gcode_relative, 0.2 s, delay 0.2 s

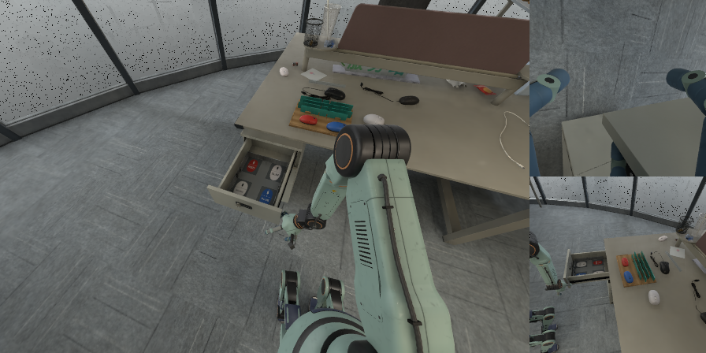R 308 197 19, -1 49 -87, 52 75 41, 106, tips 0 -61 147, 53 31 147, -52 31 146. Base. Head 9 57. Camera 53 222 845, 54 9 -84, 16 -99 0

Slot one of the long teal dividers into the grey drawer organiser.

G91 G1 X4.5 Y-13.3 Z39.6 A0.0 B0.0 C0.0 S86.0
M100 (thumb) 0.0 1.3 0.6
M100 (index) -6.5 -3.8 0.6
